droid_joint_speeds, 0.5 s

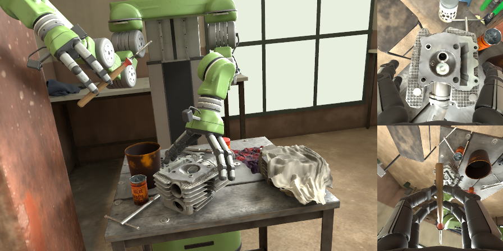R joints 18 51 58 14 103 -149 -127, 668 -227 315, 24 57 -79, -93 -8 -34, 7, tips 18 -12 146, 18 11 146, -18 11 146, -18 -12 145. L joints -15 28 60 17 43 -98 89, 693 -30 84, 30 -32 -90, -73 -69 0, 126, tips 19 87 138, 18 -86 139, -18 -88 139, -18 100 130. Torso joints 504. Base. Camera 1329 -98 398, -95 9 -29, 12 99 -9

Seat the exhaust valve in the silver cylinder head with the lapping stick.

[0.00, 0.01, -0.01, 0.00, 0.00, 0.00, 0.00, 1.00, 0.000, 0.000, 0.000, 0.000, 0.000, 0.000, 0.000, 0.000, 0.000, 0.000, 0.000, 0.000, 0.04, -0.10, 0.30, -0.02, 0.13, -0.25, 0.12, 0.00, 0.000, 0.000, 0.000, 0.000, 0.000, 0.000, 0.000, 0.000, 0.000, 0.000, -0.016, 0.009, 0.000, 0.000, 0.000, 0.000]
